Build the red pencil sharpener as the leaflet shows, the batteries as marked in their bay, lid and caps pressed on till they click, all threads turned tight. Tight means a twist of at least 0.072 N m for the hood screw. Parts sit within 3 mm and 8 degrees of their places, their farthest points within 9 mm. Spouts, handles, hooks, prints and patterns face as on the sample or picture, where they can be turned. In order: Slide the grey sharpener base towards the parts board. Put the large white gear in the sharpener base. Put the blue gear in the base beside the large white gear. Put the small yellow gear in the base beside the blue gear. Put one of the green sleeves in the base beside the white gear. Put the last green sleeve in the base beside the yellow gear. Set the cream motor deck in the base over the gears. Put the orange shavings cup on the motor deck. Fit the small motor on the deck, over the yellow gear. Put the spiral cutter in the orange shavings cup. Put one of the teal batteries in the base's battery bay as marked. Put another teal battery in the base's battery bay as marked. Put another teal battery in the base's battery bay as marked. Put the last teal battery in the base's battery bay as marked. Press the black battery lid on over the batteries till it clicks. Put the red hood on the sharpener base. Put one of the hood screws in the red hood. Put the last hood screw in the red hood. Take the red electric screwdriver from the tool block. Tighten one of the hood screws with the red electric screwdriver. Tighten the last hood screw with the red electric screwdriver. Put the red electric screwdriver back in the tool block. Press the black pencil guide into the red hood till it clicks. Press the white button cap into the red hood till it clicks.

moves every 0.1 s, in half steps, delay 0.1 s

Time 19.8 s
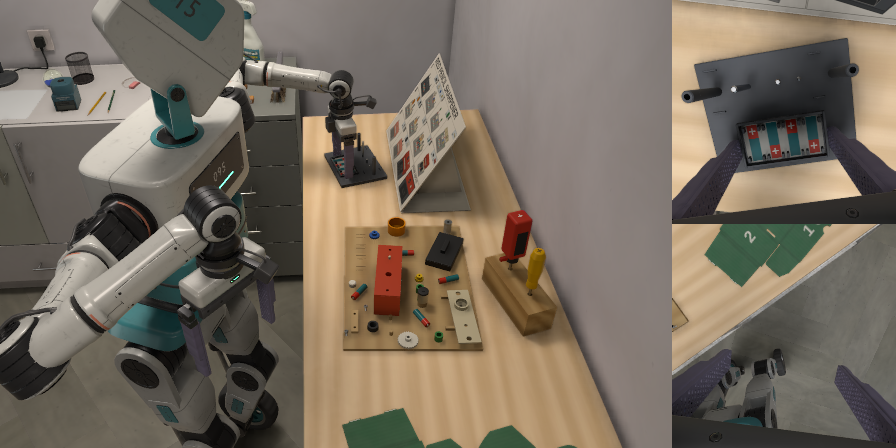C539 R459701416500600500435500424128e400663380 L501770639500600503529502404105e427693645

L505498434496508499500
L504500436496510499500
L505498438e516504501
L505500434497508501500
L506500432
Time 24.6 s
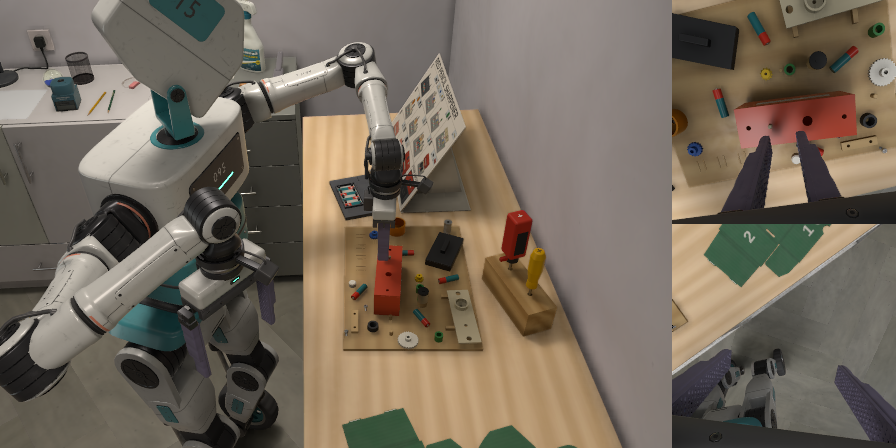C539 R459701416500600500435500424128e400663380 L525747514500600501490501401031e513666584

L528506396498510499500
L526508395498510499500
L527510398498510499500
L524512408498508499500
L521514421498506499500
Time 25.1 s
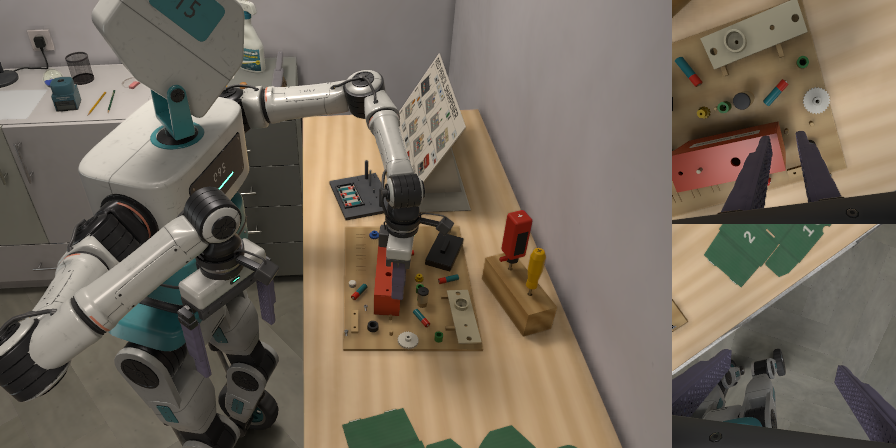C539 R459701416500600500435500424128e400663380 L532749486499600501481500402031e515671555

L516514446498504499500
L511512469
L506508487499502497500
L504504498
hold
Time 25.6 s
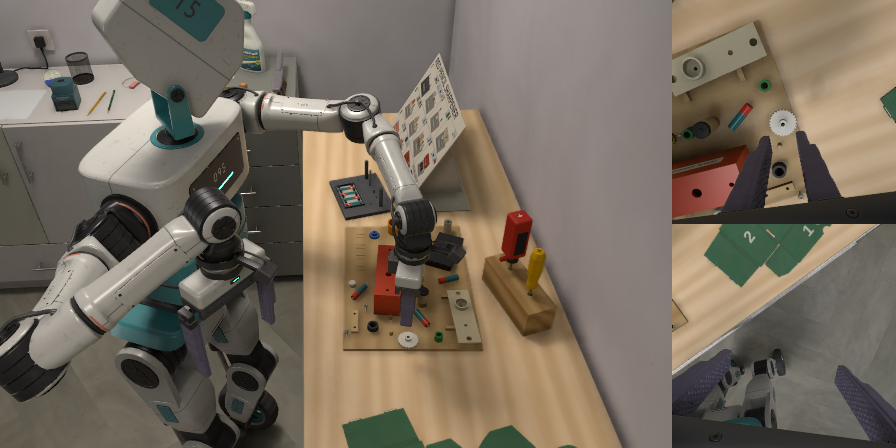C539 R459701416500600500435500424128e400663380 L535752475499600501478500402031e513674546

hold
hold
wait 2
L502498501
hold
hold
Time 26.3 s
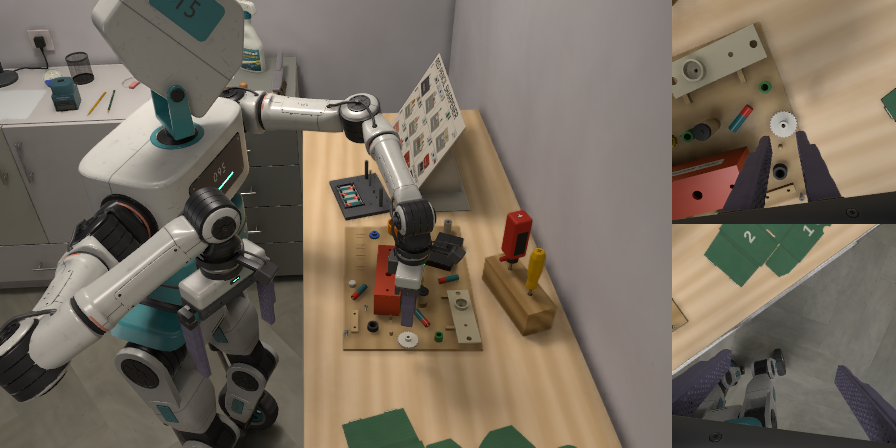C539 R459701416500600500435500424128e400663380 L535752476500600500477500403031e513674546

hold
L500510500
L503524499
L503544499
L500556500
L498558499
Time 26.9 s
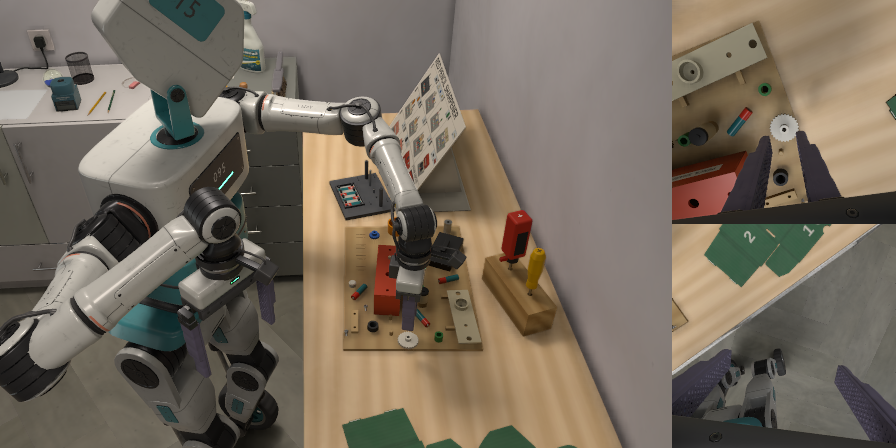C539 R459701416500600500435500424128e400663380 L536759476500600500478500403031e513678545

L500550500
L500538500
L500526500
L500514500
hold
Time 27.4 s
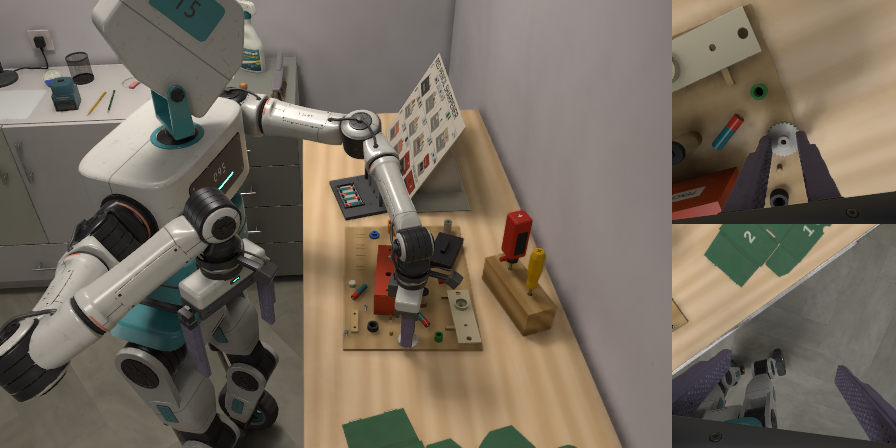C539 R459701416500600500435500424128e400663380 L535769475500600500478500403031e512683544

hold
L500498500500500500476
hold
hold
hold
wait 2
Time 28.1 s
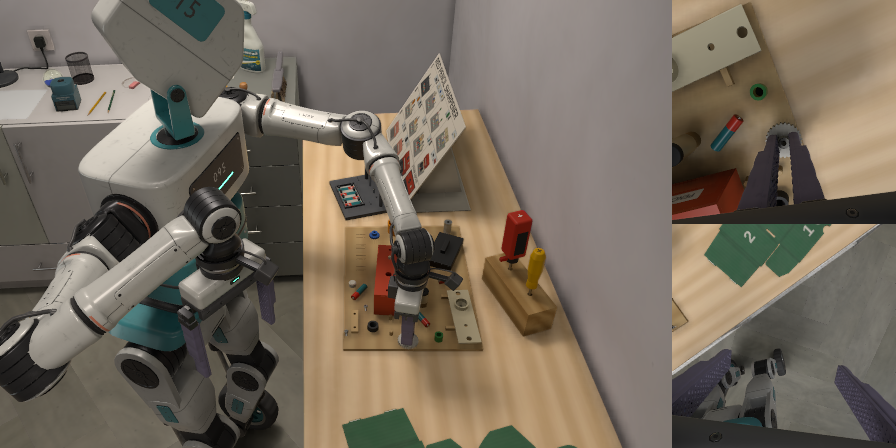C539 R459701416500600500435500424128e400663380 L535769476500600500478500403013e512683544

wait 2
L500488500
L500470500
L499446504500496500500
L499432516500492500500
L496428546499488502500e510444557
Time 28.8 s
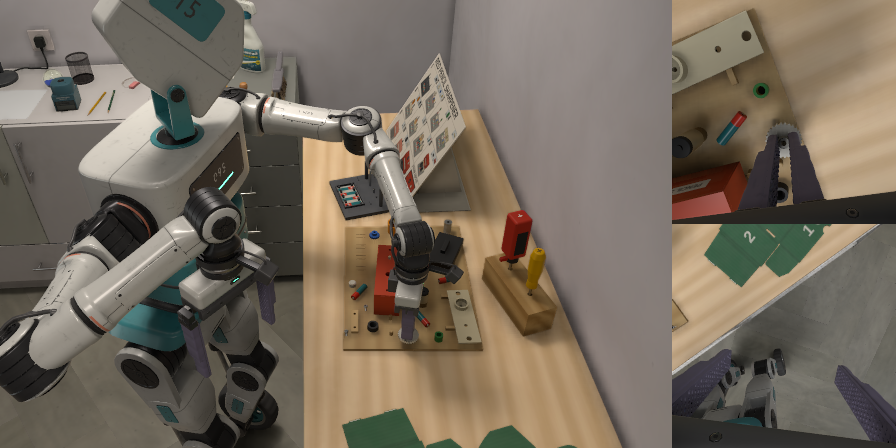C539 R459701416500600500435500424128e400663380 L536761476500600500480500402013e513677547

L491434575499482502500e514446581
L488446595502478501500
L487462604502476501500
L488472609501474503500
L488478612501474503500
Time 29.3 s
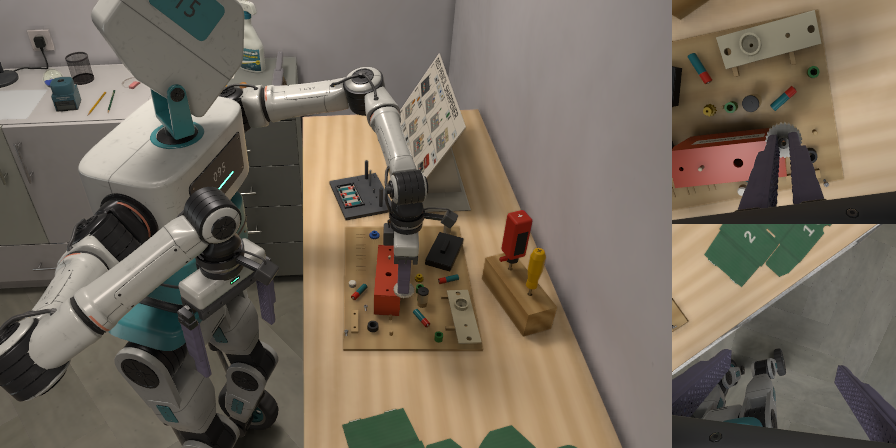C539 R459701416500600500435500424128e400663380 L533746498501600499498499400013e515666574

L488484612502472501500
L487488611502472501500
L487490611502472501500
L488492612502470501500
L488494612502470501500e451504597
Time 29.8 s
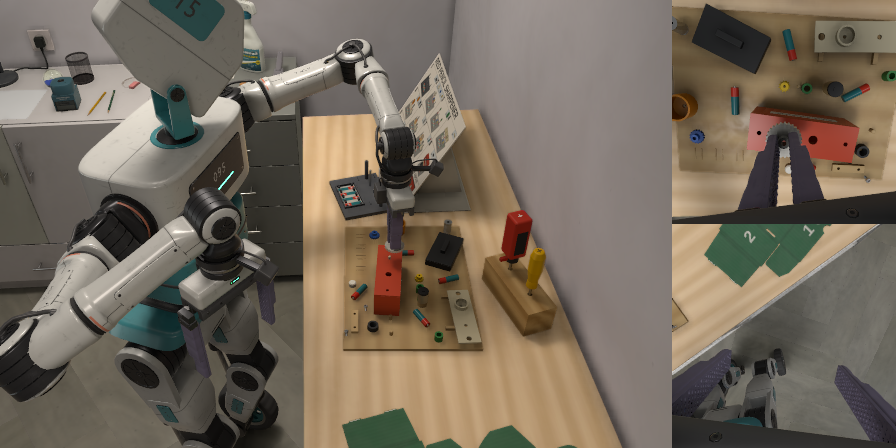C539 R459701416500600500435500424128e400663380 L530742525501600499521499402013e509665598

L487496611502470501500e445508591
L487498611502470501500e438514586
L488500612502470501500
L488502612502470501500
L487504611502472501500
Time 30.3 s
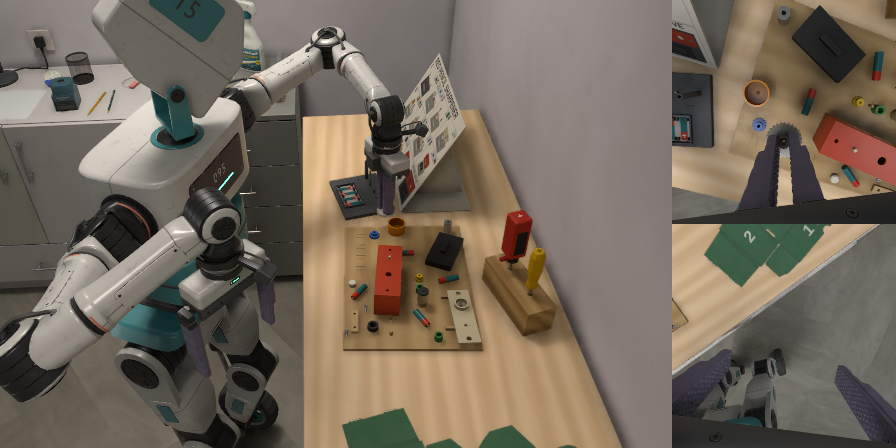C539 R459701416500600500435500424128e400663380 L526741559501600499550499414013e488671628

L487506611502472501500
L489508610502472501500
L488510609502474501500
L489512610502474501500
L489518610502474501500
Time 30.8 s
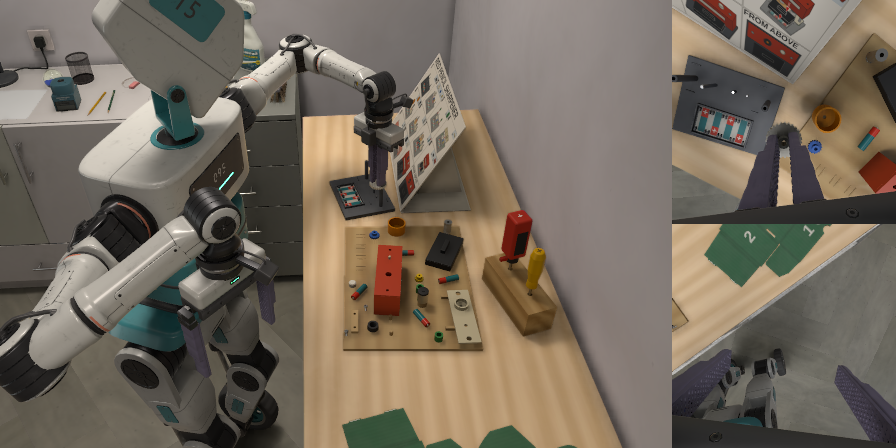C539 R459701416500600500435500424128e400663380 L523743586500600499569499428013e470681640

L489522608503476499500
L488526598503480499500
L489530582502484501500e455528506
L494530553502490501500
L500526526501494498500
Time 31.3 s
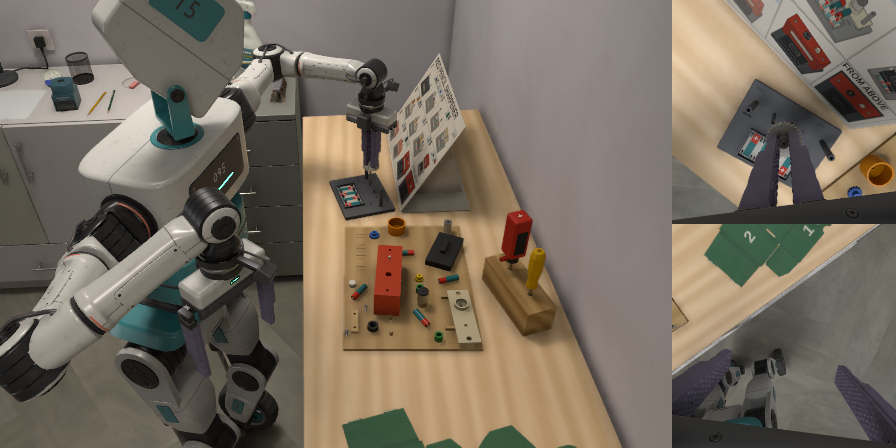C539 R459701416500600500435500424128e400663380 L520750614499600499583500444013e451691645

L501516510
hold
hold
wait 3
L499500497
hold
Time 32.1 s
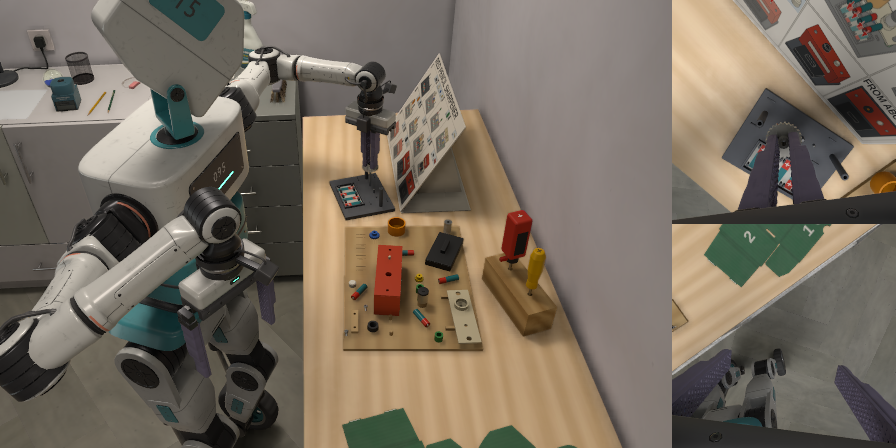C539 R459701416500600500435500424128e400663380 L520753616500600500584500446013e450691645

hold
hold
L500504500
L500508500
L502510501
L502510501
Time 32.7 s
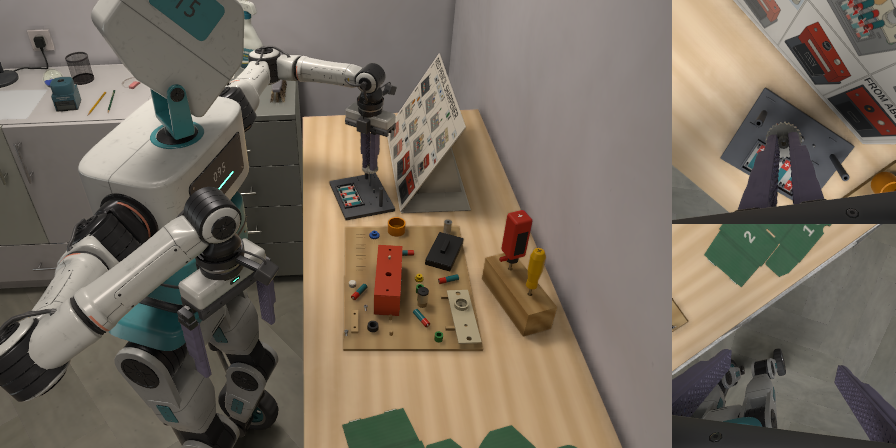C539 R459701416500600500435500424128e400663380 L520754616500600500584500446013e450691645

L500514500
L500518500
L499526502
L500532500
L498534499
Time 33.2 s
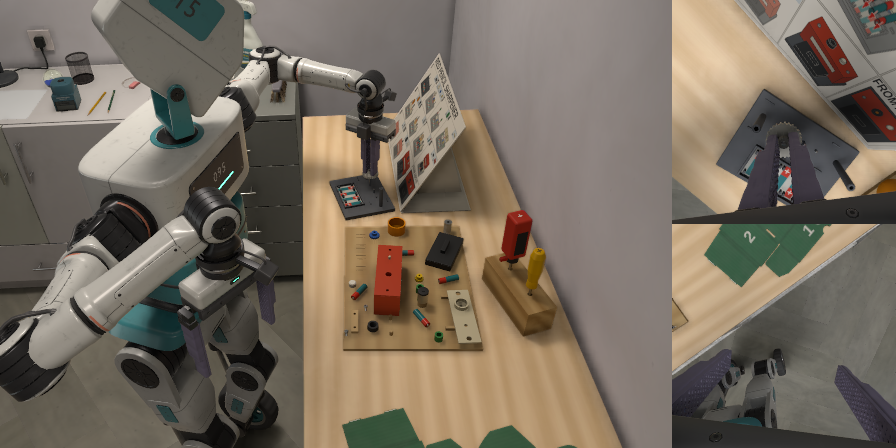C539 R459701416500600500435500424128e400663380 L520759616500600500584500446013e450690645

L500534500
L500532500
L500526500
L500518500
L500512500
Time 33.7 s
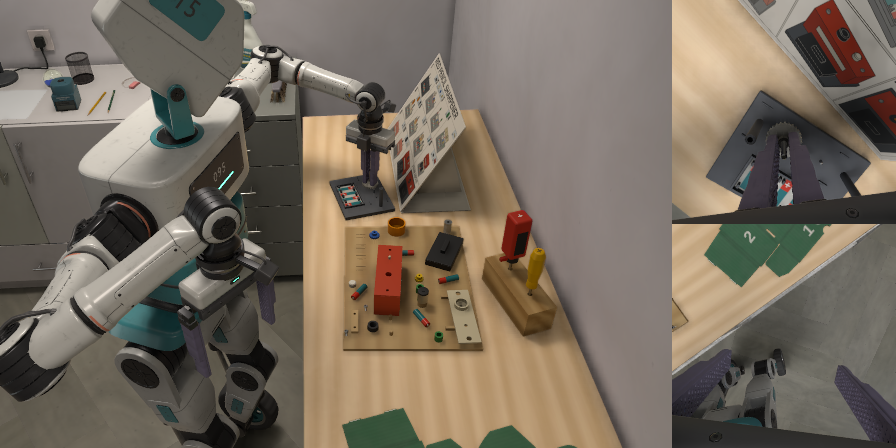C539 R459701416500600500435500424128e400663380 L520768616500600500584500446013e451689645

L500506500
hold
hold
L500500500
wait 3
L500502500500500500510
L500502500500500500508
hold
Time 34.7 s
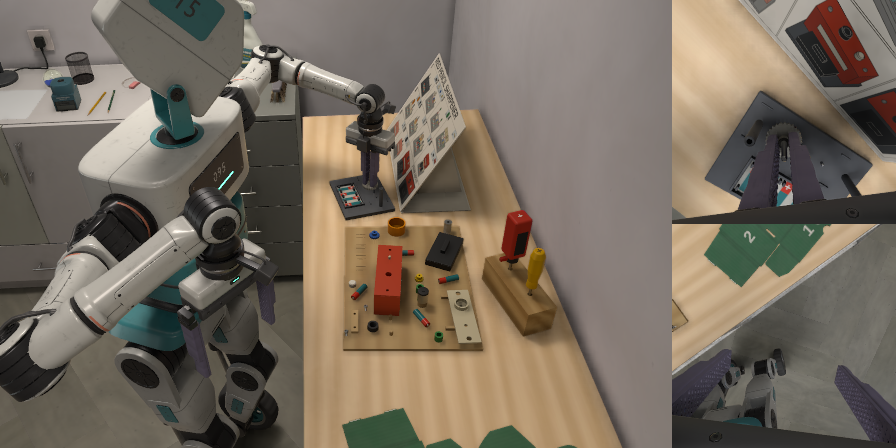C539 R459701416500600500435500424128e400663380 L520768616500600500584500446016e451689645

hold
hold
hold
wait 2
L500488500
L498472499
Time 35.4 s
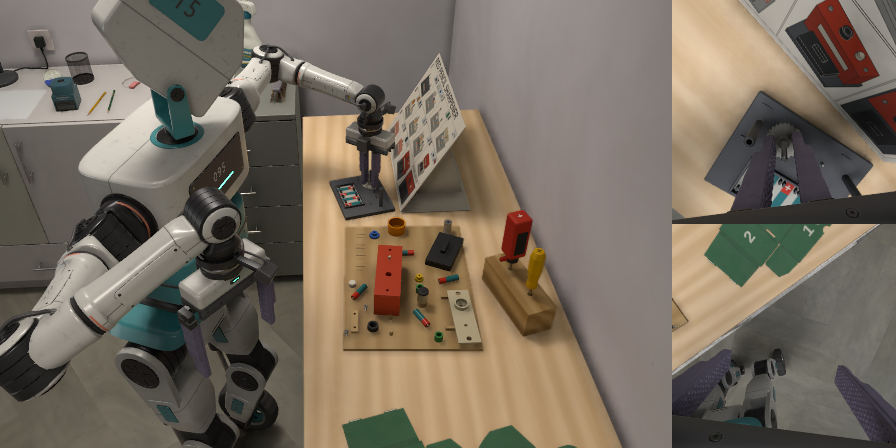C539 R459701416500600500435500424128e400663380 L520768616500600500584500446021e451689645

L501450496500504500500
L500430488500512500510
L501424462500522500500
L501432436501528503500
L503452416501534503500
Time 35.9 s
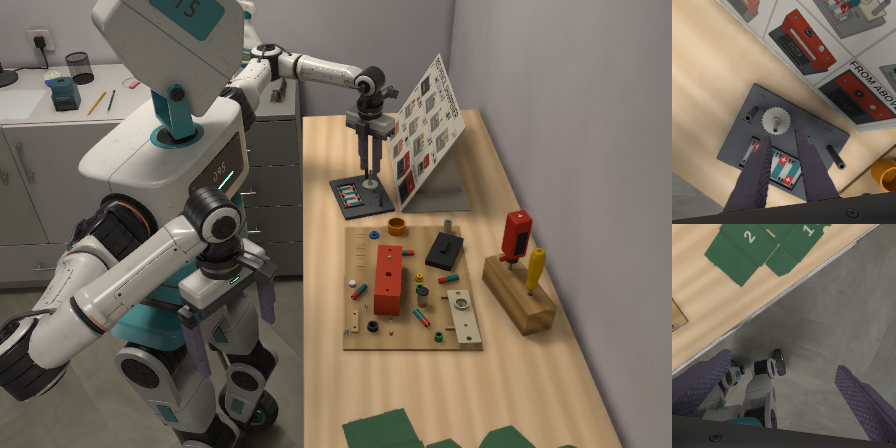C539 R459701416500600500435500424128e400663380 L520752611501600500577499436031e452689645

L502472406500536500500
L500490402500536500500
L501500400499536502500
L502510398499536502500
L502516398498536499500e573468462
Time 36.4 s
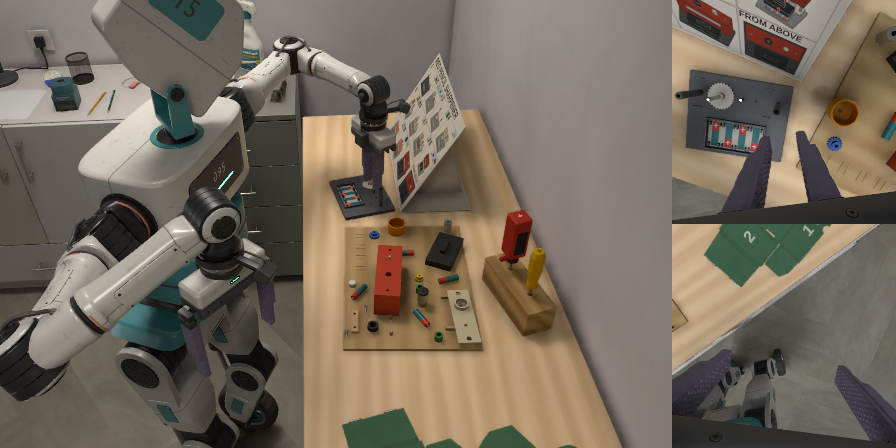C539 R459701416500600500435500424128e400663380 L521748582500600501549501413031e473680639

L502518406498532499500e571470458
L502516420498524499500e561470459
L501514443497516501500e545484465
L501508465497508501500
L501506484
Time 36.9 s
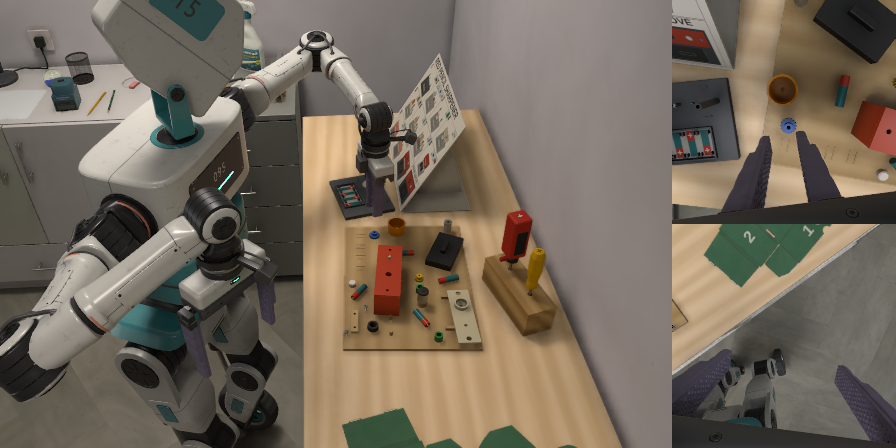C539 R459701416500600500435500424128e400663380 L521752563500600500530500405031e487674629

hold
hold
hold
hold
L499510502
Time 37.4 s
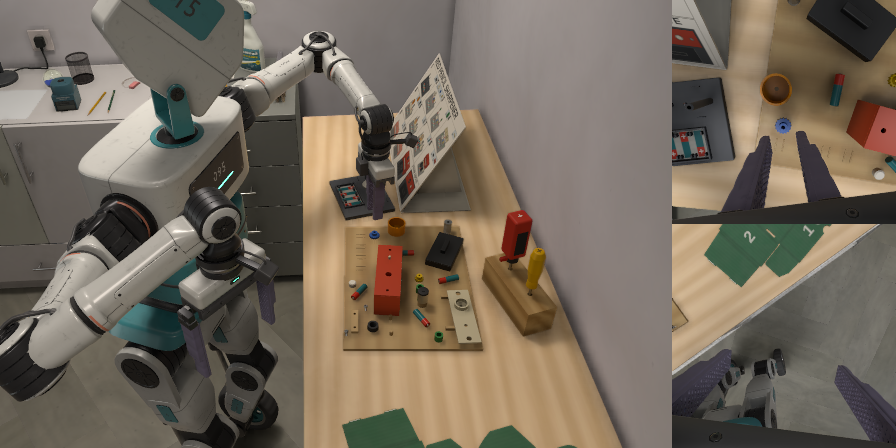C539 R459701416500600500435500424128e400663380 L521752563500600500530500405031e488674629

L499522502
L499542502
L500556500
L500556500501502498500
L500548500
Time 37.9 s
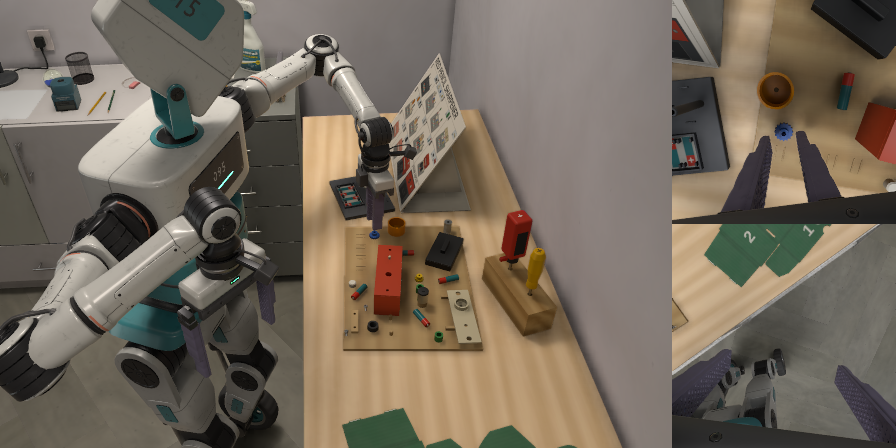C539 R459701416500600500435500424128e400663380 L521763563500600500530500405031e489677628

L500536500500500500500
L500526500
L500514500
hold
hold
